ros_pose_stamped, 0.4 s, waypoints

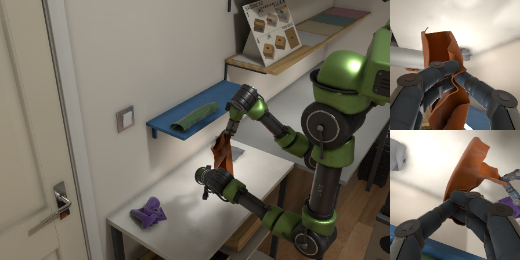R 561 -46 321, 28 -4 -96, -51 84 -18, 0, tips 0 -5 146, 12 3 147, -12 3 148. L 550 69 171, 34 -76 -55, 92 39 2, 0, tips 0 7 146, 12 -4 147, -12 -5 148. Camera -189 1071 1093, 55 -67 -50, -76 -64 1
right_pose: {position: {x: 0.5607, y: -0.0456, z: 0.3212}, orientation: {x: -0.276, y: 0.950, z: -0.058, w: 0.133}}
right_gripper: {position: 0.0000}
right_thumb: {thumb_x: 0.0000, thumb_y: -0.0050, thumb_z: 0.1462}
right_index: {index_x: 0.0115, index_y: 0.0032, index_z: 0.1465}
right_middle: {middle_x: -0.0115, middle_y: 0.0027, middle_z: 0.1478}
left_pose: {position: {x: 0.5498, y: 0.0688, z: 0.1712}, orientation: {x: 0.489, y: 0.732, z: -0.253, w: 0.400}}
left_gripper: {position: 0.0000}
left_thumb: {thumb_x: 0.0000, thumb_y: 0.0071, thumb_z: 0.1465}
left_index: {index_x: 0.0115, index_y: -0.0041, index_z: 0.1474}
left_middle: {middle_x: -0.0115, middle_y: -0.0050, middle_z: 0.1476}

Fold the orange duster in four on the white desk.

right_pose: {position: {x: 0.5481, y: -0.0625, z: 0.2904}, orientation: {x: -0.358, y: 0.920, z: -0.036, w: 0.155}}
right_gripper: {position: 0.0001}
right_thumb: {thumb_x: 0.0000, thumb_y: 0.0084, thumb_z: 0.1398}
right_index: {index_x: 0.0115, index_y: -0.0053, index_z: 0.1430}
right_middle: {middle_x: -0.0115, middle_y: -0.0089, middle_z: 0.1422}
left_pose: {position: {x: 0.5462, y: 0.1027, z: 0.2177}, orientation: {x: 0.521, y: 0.782, z: -0.154, w: 0.303}}
left_thumb: {thumb_x: 0.0000, thumb_y: -0.0073, thumb_z: 0.1397}
left_index: {index_x: 0.0115, index_y: 0.0067, index_z: 0.1424}
left_middle: {middle_x: -0.0115, middle_y: 0.0065, middle_z: 0.1426}
